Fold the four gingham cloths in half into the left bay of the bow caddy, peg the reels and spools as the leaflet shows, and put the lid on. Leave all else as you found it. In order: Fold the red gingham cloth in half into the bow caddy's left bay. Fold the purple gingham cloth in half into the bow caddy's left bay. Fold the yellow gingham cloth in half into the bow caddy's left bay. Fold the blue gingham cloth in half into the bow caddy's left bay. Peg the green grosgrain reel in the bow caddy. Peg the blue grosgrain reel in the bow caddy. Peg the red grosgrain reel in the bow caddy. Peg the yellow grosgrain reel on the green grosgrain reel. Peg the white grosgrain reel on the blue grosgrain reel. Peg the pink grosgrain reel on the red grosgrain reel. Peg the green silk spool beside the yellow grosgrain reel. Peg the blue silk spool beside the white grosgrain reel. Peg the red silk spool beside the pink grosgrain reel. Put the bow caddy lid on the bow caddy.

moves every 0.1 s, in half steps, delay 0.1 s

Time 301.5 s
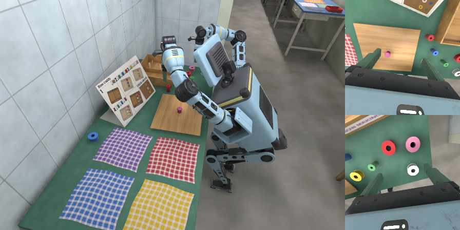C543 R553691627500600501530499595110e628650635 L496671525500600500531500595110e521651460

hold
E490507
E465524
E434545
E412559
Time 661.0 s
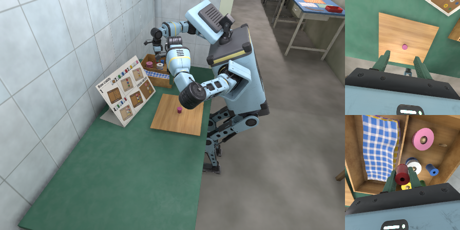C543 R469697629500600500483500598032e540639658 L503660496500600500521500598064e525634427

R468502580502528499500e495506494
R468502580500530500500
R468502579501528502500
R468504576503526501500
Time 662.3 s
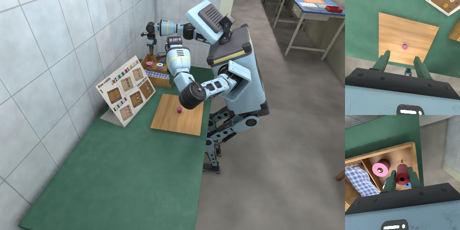C543 R457698660500600501521499598032e533645648 L503660496500600500521500598064e525634427

R501508497
R502516499
R503524501498500501500
R502530499
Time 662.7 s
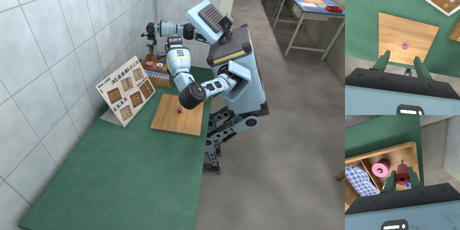C543 R457700659500600501521499598032e534646649 L503660496500600500521500598064e525634427

R502536499
R504538498
R502532499
R502524499
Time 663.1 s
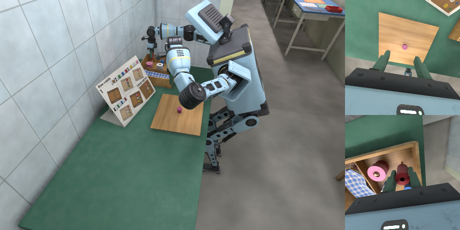C543 R457708659500600500521500598032e534650651 L503660496500600500521500598064e525634427

R500518500
R500516500
R500514500
R500514500
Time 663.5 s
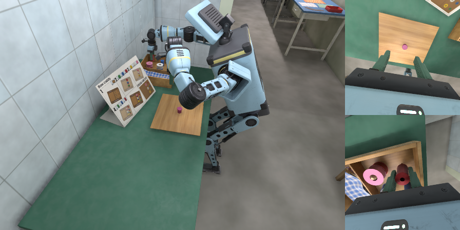C543 R457712659499600500521500598032e534652651 L503660496500600500521500598064e525634427

R503514501
R503512501
R501508502
R501508502
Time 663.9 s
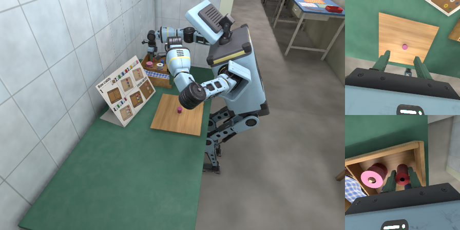C543 R457714659499600500521500598032e534653651 L503660496500600500521500598064e525634427

hold
hold
hold
R501504502
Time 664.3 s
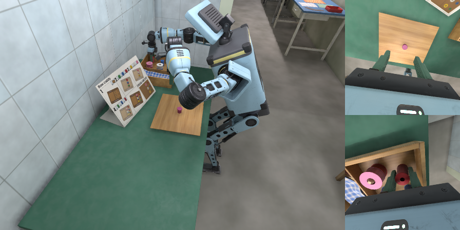C543 R457715659499600500521500598032e534653650 L503660496500600500521500598064e525634427

R501508502
R503512501
R503514501
R501514502
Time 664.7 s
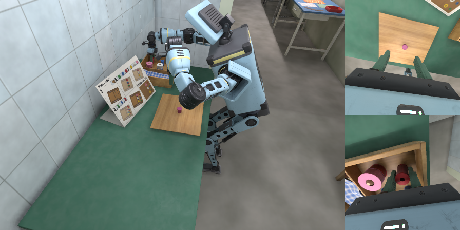C543 R457717659499600500521500598032e534655650 L503660496500600500521500598064e525634427

R501514502
R503512501
R503510501
hold
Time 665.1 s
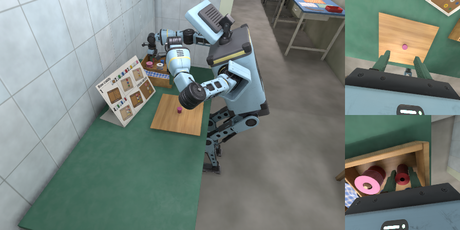C543 R457720659499600500521500598032e534656650 L503660496500600500521500598064e525634427

R501504502
hold
hold
R501502502502500499510
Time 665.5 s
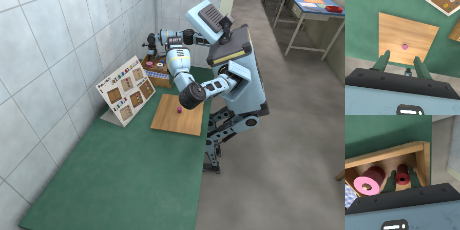C543 R457720659499600500521500598032e534656649 L503660496500600500521500598064e525634427

R503502501500500500509
R502500499
R500498500500500500500
hold
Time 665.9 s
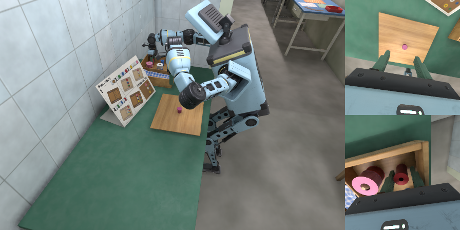C543 R458720659500600500521500598041e534656650 L503660496500600500521500598064e525634427

hold
R500498500
R500490500
R500480500e499482503
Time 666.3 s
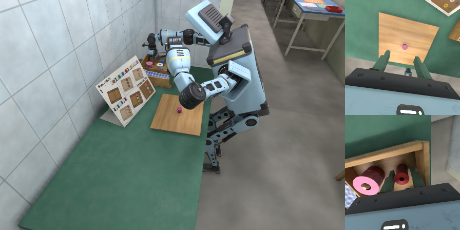C543 R457719659500600500521500598041e534656650 L503660496500600500521500598064e525634427

R500466500
R500456500
R500450500
R502448499
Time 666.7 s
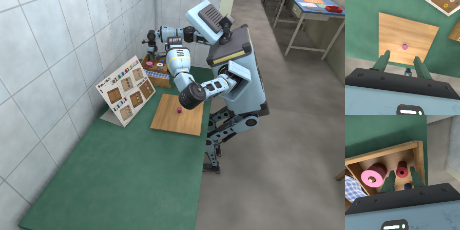C543 R457710659499600500521500598041e534650651 L503660496500600500521500598064e525634427

R501446497
R504450494
R515458472499502498500
R527470451499502498503e529466535
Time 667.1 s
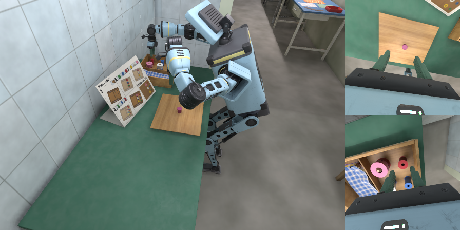C543 R459700656500600500521500598041e536644654 L503660496500600500521500598064e525634427

R538484437
R542496428499502498500
R542500423499504498500
R542500423499504498503
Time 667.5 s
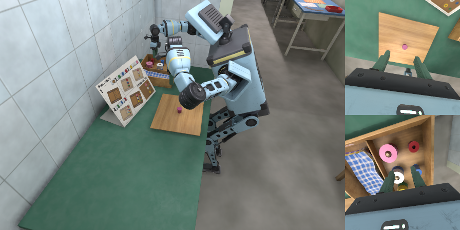C543 R467698641500600501523499597044e542639661 L503660496500600500521500598064e525634427

R542500423
R543500425498502501500e507484505
R543500425498504501500
R543500425499504498503
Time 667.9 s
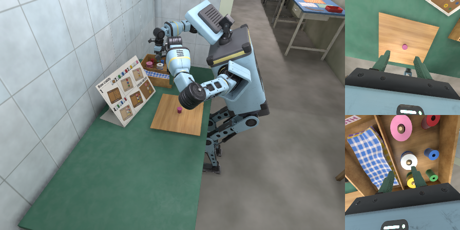C543 R477698625499600501525500597047e544636663 L503660496500600500521500598064e525634427

R540498424
R542500423499502498500
R543500425
R543500425499502498504e488488481
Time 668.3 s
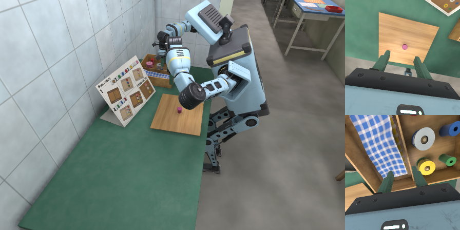C543 R486698608500600501527499596050e543635660 L503660496500600500521500598064e525634427

R541498426499504498500e486484476
R541500426e485486474
R541500426500502500500
R541500426500502500503
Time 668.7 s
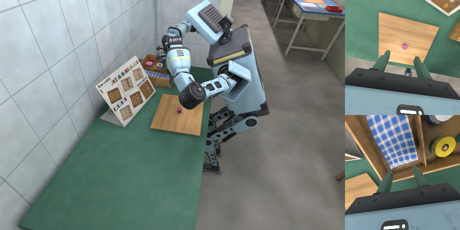C543 R496698592500600501529499596054e539632654 L503660496500600500521500598064e525634427

R541500426
R543500425499502498500
R543500425499504498500
R541500426500504500503e480486452
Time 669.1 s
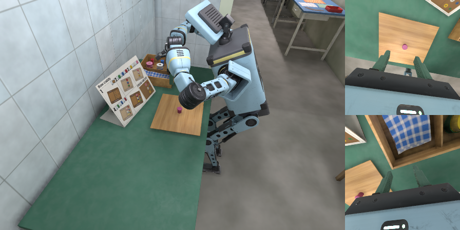C543 R505698575500600501531499595057e535631645 L503660496500600500521500598064e525634427

R541498426e480486447
R541498426499502498500e480490443
R539500429
R534500438500502500503
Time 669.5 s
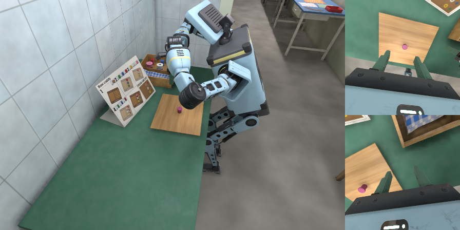C543 R514698559500600500533500594060e530628633 L503660496500600500521500598064e525634427

R529500450
R520500463500502500500
R511500481
hold
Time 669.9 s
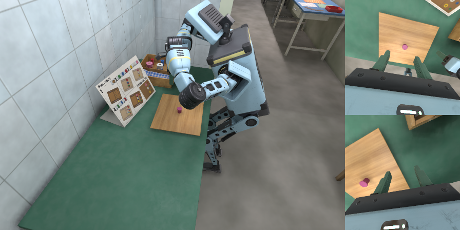C543 R518698551500600501534499594063e529628626 L503660496500600500521500598064e525634427

R500500500
hold
hold
B499504502
B499509505
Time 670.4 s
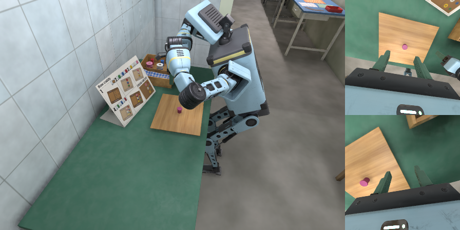C543 R518698550500600500534500594063e529628625 L503659495500600500521500598064e525634426

B499516508
R498500496500500500500 B499522511
B498526513
B498530515
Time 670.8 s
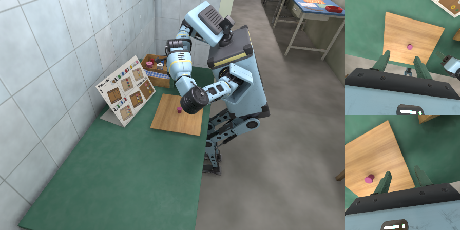C543 R517698538500600500531500595063e525628614 L503660483500600500518500598064e527634415

R502500499 B498533517
B498534518
B498533517
B498532516
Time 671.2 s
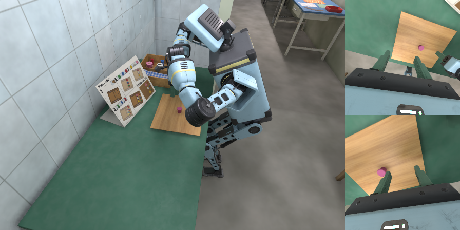C543 R515698519500600500526500597063e519628595 L505660462500600500512500599064e532634396

B498530515
B498526514
B498521511
B499515508
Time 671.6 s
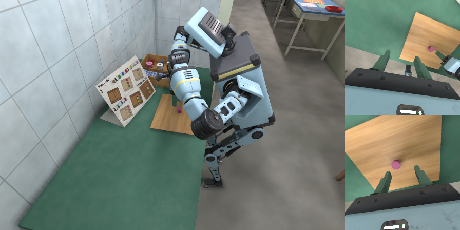C543 R515698503500600501522499598063e516628579 L507660446500600500508500600064e537634381

B500509505
hold
hold
hold
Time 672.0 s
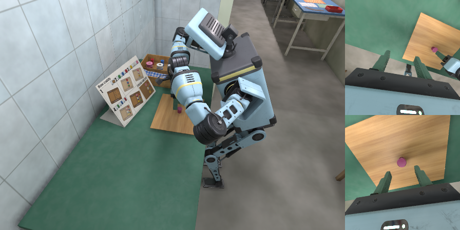C543 R515698500500600500521500598063e515628576 L507660443500600500507500600064e538634379

hold
hold
hold
hold
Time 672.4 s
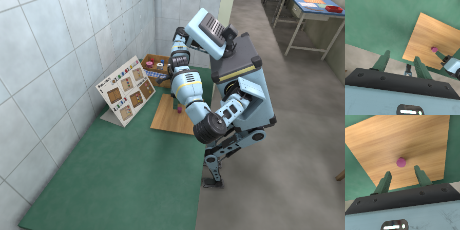C543 R515698500500600500521500598063e515628576 L507660444500600500507500600064e538634379

R500508500
R499518498
R499528498500498500500
R499534498500496500500
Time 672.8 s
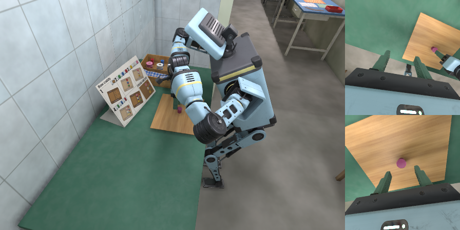C543 R515701500500600500521500598063e514630575 L507660444500600500507500600064e538634379

R499538496
R499540496500498500500
R499542496500496500500
R501544496
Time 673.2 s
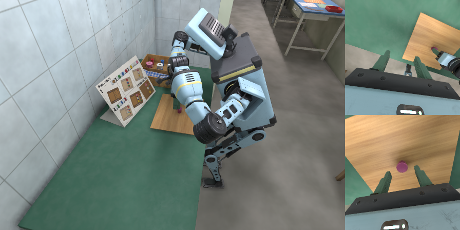C543 R515710499500600501518499598063e513635574 L507660444500600500507500600064e538634379

R499538498
R500530500e498510494
R500526500
R500526500
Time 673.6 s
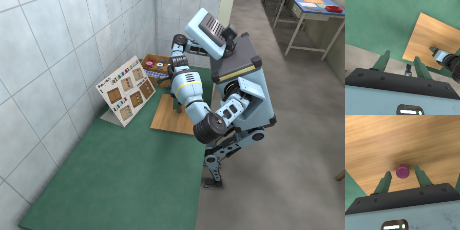C543 R514717499500600501518499598063e512639572 L507660444500600500507500600064e538634379

R500524500
R500520500
R500516500
R500514500
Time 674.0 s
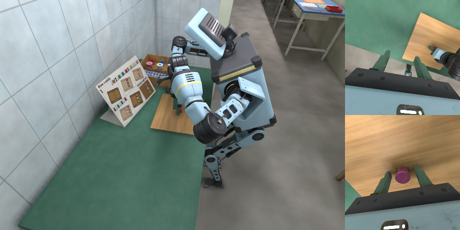C543 R515722499500600500517500598063e512642572 L507660444500600500507500600064e538634379

hold
hold
hold
R500500500500500500460
R500500500500500500460
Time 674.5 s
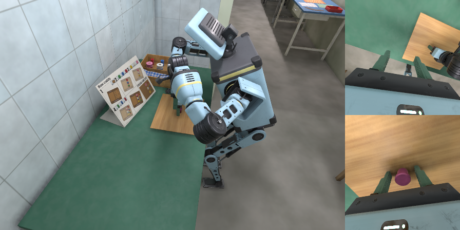C543 R515723499500600500517500598063e512642571 L507660444500600500507500600064e538634379

R500500500500500500460
R500500500500500500460
R500500500500500500490
R500500500500500500490
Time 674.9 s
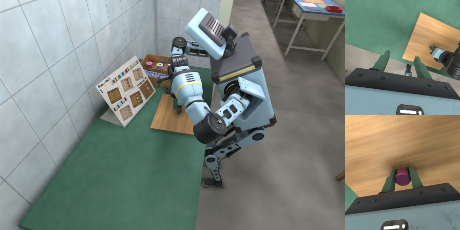C543 R515723499500600500517500598036e512642571 L507660444500600500507500600064e538634379

R500500500500500500490
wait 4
R500492500
R500484500
R499472498
R500466500
R500458500
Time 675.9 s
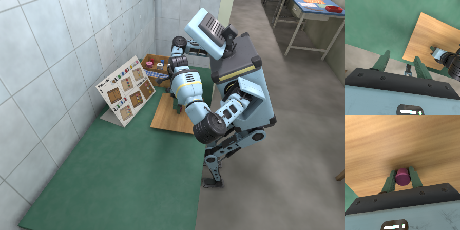C543 R514719499500600501517499598036e512640572 L507660444500600500507500600064e538634379

R500456500e502474506
R500458500e506472504
R499458498e506472504
R500458500
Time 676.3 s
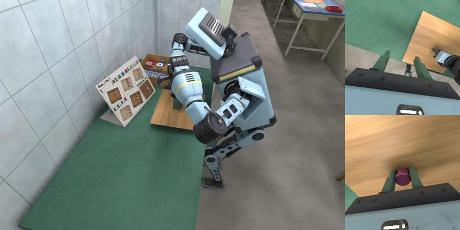C543 R515711499500600500517500598036e513634573 L507660444501600500507500600064e538635379

R500456500
R500458500
R500460500
R500462500
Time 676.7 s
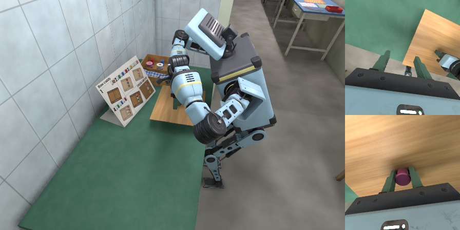C543 R514702499500600501518499598036e514630574 L507660444500600500507500600064e538634379

R500464500
R500470500
R500480500
R500488500
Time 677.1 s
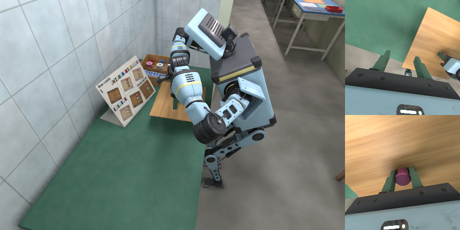C543 R515695499500600501518499598036e515627575 L507660444500600500507500600064e538634379

hold
hold
hold
R503498514
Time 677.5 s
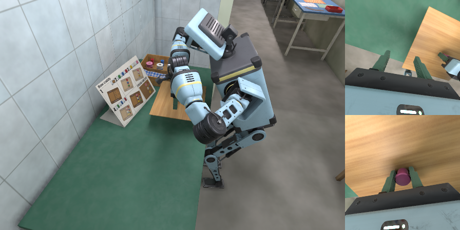C543 R515695499500600500518500598036e515627575 L507660444500600500507500600064e538634379

R504498532e504492532
R505496551e508492548
R506496561e510496562
R509498571e515496571
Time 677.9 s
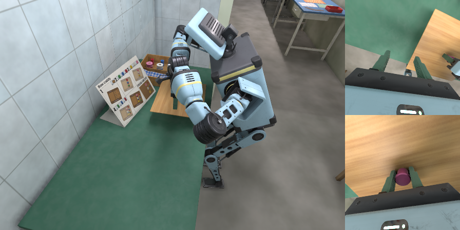C543 R516695509500600500518500598036e516626585 L507660444500600500507500600064e538634379

R509498577e520496580
R508498580e524500578
R507498578500502500500e528502577
R508496575e533500573
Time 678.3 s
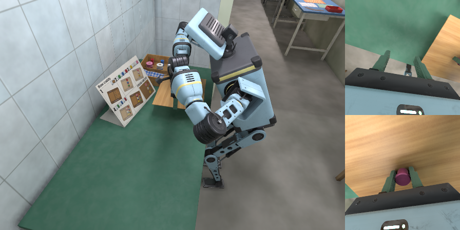C543 R517695526500600500518500598036e522627602 L507660444500600500507500600064e538634379

R509496577e537504574
R509498577e542506575
R508498580e548506575
R507496578e551510571
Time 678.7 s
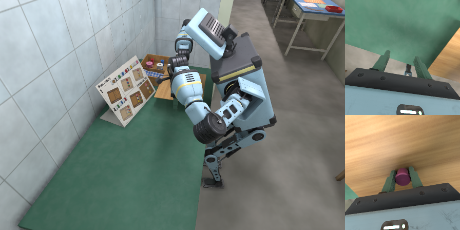C543 R519695544500600500518500598036e531628619 L507660444500600500507500600064e538634379

R507496578500502500500e557512569
R509498577e560516564
R509498577e562518559
R509498577e568518557
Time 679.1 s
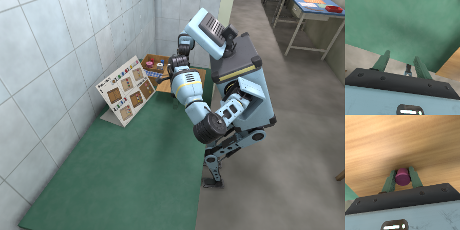C543 R521695561500600500519500598036e544632634 L507659444500600500507500600064e538634379

R507496578e570522552
R507496578500502500500e573522547
R507496578e576522544
R507498578e573526537
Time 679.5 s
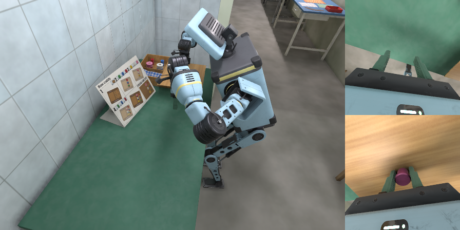C543 R522695578500600499519501598036e561637646 L507659444500600500507500600064e538634379

R507498578e574526532
R507496578
R506496576
R500498576503504501500
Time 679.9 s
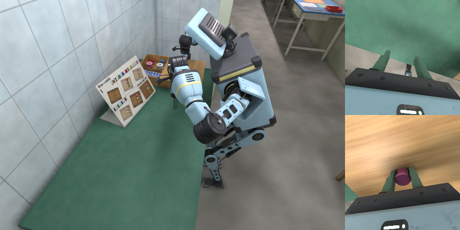C543 R524695596500600499519500598036e577643652 L507660444500600500507500600064e538634379

R490500577
R474500568500502500500
R460500558
R447500543
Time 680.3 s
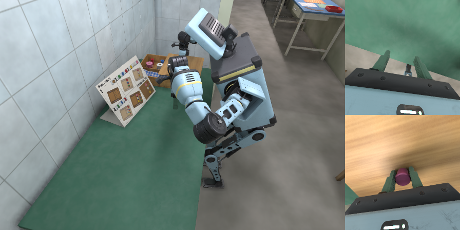C543 R519695611500600500521500598036e583647653 L507660444500600500507500600064e538634379

R440500529
R434500518e456478489
R433502514
R432500512
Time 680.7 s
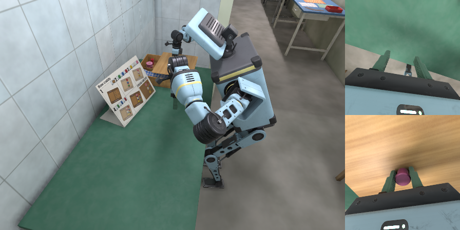C543 R505696616501600500521500598036e574643651 L507660444500600500507500600064e538634379

R432502512
R432502512
R432502512501500502500
R432502512
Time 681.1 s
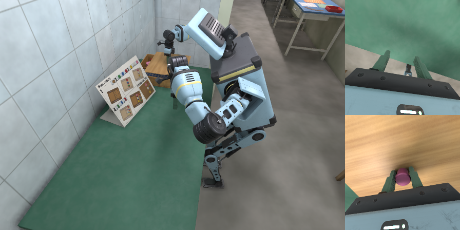C543 R490697619501600500521500598036e562641647 L507660444500600500507500600064e538634379

R435502513
R437500513e453490474
R442500511e455490473
R454498509
